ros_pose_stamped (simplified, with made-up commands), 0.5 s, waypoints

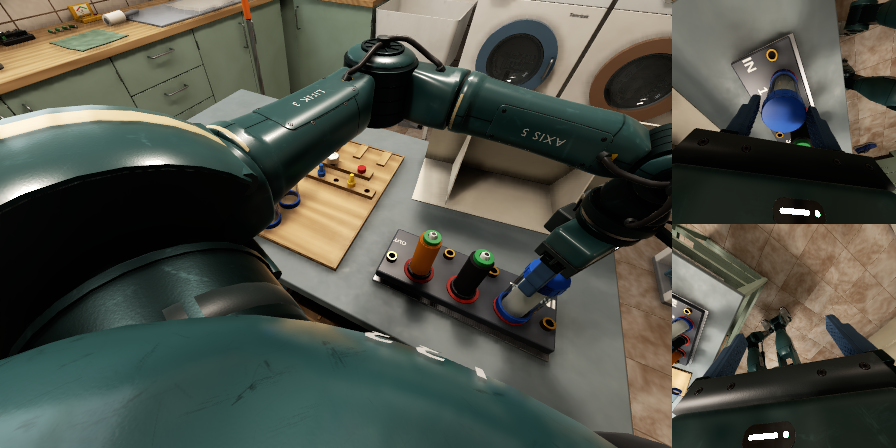R 327 -336 294, 1 -1 -100, -38 -92 1, 110. L 457 20 147, 0 1 -100, -97 25 0, 64. Base. Head 50 49. Camera 80 59 518, 42 50 -76, 76 -65 0
right_pose: {position: {x: 0.3268, y: -0.3357, z: 0.2944}, orientation: {x: 0.981, y: -0.195, z: 0.006, w: 0.004}}
right_gripper: {position: 0.1100}
left_pose: {position: {x: 0.4571, y: 0.0203, z: 0.1469}, orientation: {x: -0.614, y: 0.790, z: 0.003, w: 0.004}}
left_gripper: {position: 0.0637}
base: {forward: 0.0000, left: 0.0000, turn_left: 0.000}
head: {pan: 0.865, tilt: 0.859}

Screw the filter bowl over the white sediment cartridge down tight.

left_pose: {position: {x: 0.4572, y: 0.0204, z: 0.1467}, orientation: {x: -0.735, y: 0.678, z: 0.003, w: 0.003}}
left_gripper: {position: 0.0487}
head: {pan: 0.863, tilt: 0.859}
